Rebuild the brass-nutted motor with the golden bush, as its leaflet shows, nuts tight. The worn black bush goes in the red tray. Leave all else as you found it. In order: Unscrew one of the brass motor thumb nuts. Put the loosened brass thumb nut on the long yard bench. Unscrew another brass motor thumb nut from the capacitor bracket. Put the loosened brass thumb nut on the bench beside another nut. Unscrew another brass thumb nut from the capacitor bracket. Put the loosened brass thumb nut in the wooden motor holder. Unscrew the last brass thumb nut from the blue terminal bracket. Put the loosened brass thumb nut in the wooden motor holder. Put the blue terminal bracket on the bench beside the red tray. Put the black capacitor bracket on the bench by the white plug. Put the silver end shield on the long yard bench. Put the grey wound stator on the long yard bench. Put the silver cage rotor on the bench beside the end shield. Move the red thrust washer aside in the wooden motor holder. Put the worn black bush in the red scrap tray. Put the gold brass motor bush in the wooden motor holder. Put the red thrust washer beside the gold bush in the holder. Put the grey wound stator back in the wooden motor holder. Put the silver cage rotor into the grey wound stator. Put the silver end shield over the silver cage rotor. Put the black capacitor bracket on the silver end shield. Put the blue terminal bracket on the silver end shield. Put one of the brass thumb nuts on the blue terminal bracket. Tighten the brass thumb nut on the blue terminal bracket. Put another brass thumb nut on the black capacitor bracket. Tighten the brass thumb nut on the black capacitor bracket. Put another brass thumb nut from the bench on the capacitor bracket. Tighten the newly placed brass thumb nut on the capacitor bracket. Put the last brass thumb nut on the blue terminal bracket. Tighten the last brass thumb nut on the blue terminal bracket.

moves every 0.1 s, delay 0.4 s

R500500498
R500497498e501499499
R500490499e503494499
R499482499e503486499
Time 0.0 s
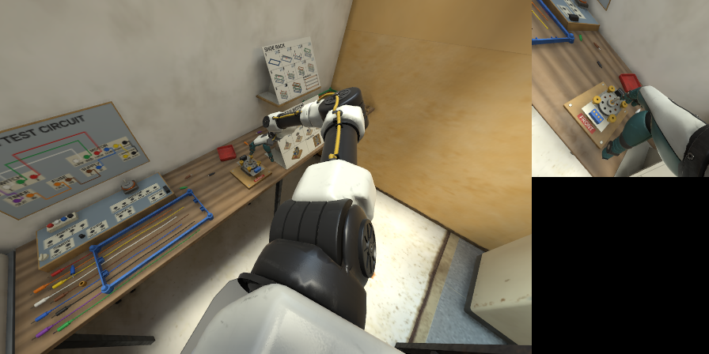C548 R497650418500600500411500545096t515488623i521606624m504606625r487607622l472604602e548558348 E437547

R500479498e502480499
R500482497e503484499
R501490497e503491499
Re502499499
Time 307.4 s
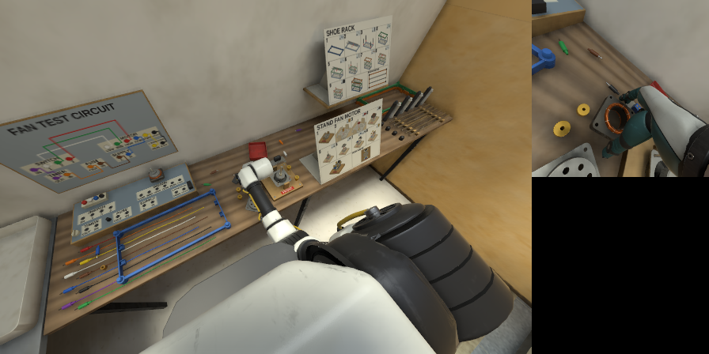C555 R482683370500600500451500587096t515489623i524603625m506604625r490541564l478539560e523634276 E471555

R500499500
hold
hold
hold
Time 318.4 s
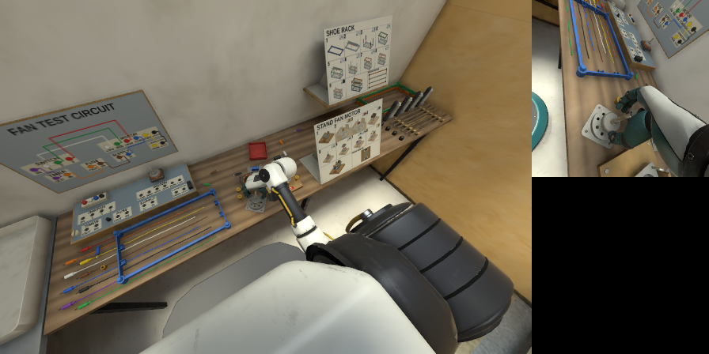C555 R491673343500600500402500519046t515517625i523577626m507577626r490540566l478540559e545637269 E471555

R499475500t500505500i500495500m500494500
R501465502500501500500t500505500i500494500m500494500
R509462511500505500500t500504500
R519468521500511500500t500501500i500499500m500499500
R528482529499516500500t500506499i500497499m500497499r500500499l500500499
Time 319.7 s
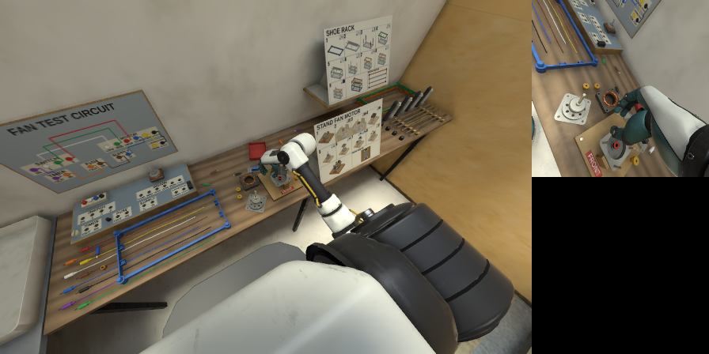C555 R509655363500600499415500552026t515526625i523567626m507568625r490540566l479539560e568627285 E471555

R503549503
R499541499
R498530498
R499520499
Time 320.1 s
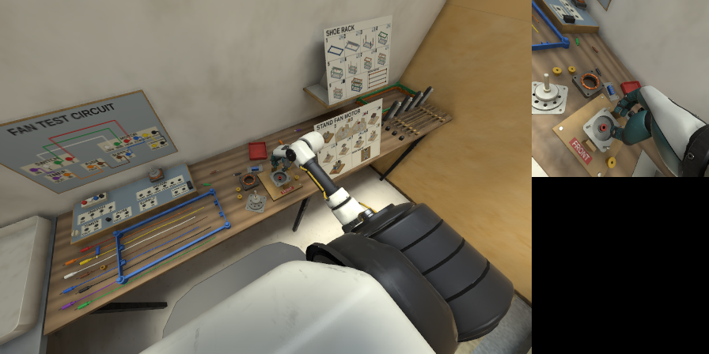C555 R518662373500600499425500567026t515526625i523567626m507568625r490540566l479539560e570626286 E471555

R499514499
R499508500
hold
hold
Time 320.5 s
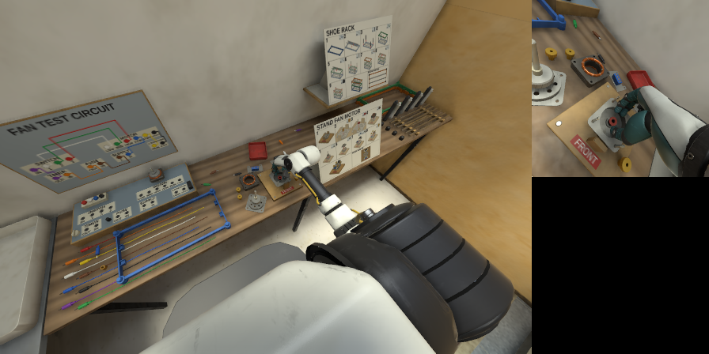C555 R519678374500600499427500568026t515526625i523567626m507568625r490540566l479539560e565629284 E471555

Rm500502502
Rm499503502
hold
hold
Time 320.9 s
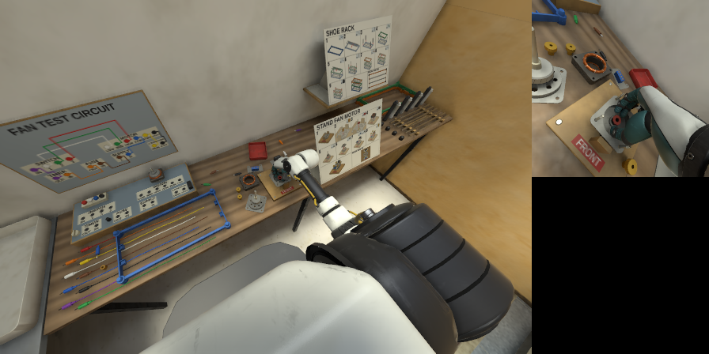C555 R519681374500600500427500568025t515526625i523567626m507566624r490540566l479539560e563630284 E471555

Rt500506500i500494500m500496501
hold
Rt500506500i500494500m500495500
Rt500502499i500498499m500498499
Rt501506498i500496499m500496498r500500498l500500499
Rt501511497i499495498m500496498r500500497l501500497
R499500498t501512497m500495499
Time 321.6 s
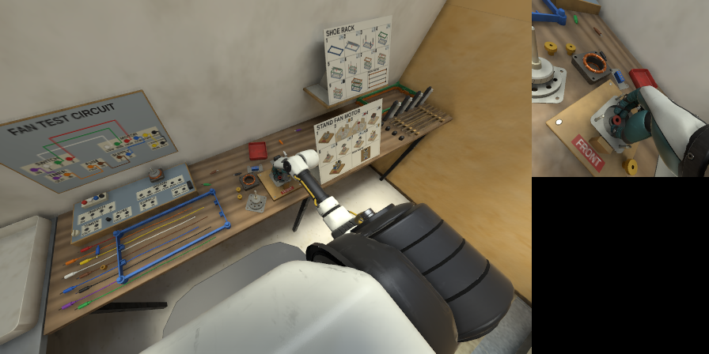C555 R519681374500600500427500568018t515530625i524563626m506563626r490540566l479539560e563630283 E471555

R499496499i499495499m500496499r500500497l501500497
R499489499r500500497l501500497
R500480499t500509497i499494498m500495498r500500497
R504474492r500500497l500500498
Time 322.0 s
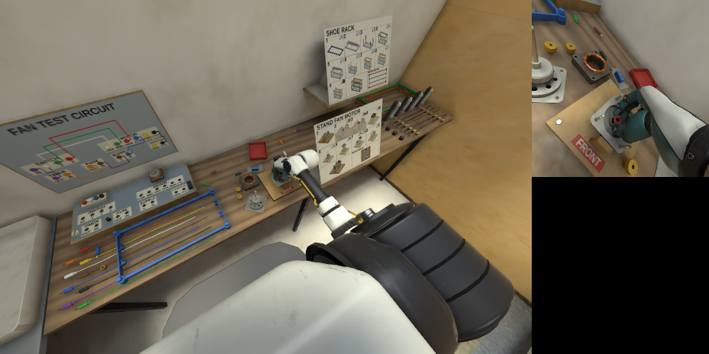C555 R519682374500600500427500568012t515533624i524560625m506560625r490540565l479539559e563630283 E471555

R510472482500500499500r500500497l500500498
R515480473
R515495471t501510497r500501498l500501498
R512508477
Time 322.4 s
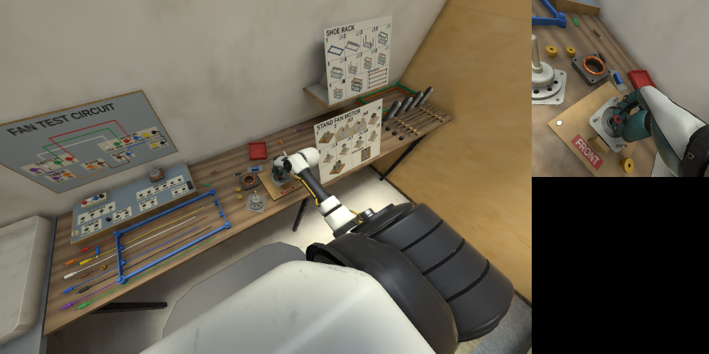C555 R519677373500600500427500568011t515534624i524561626m506560625r490540561l480539555e565629283 E471555

R506514487
R502513495i499496499r499501499l500501499
R500512499
R499508500
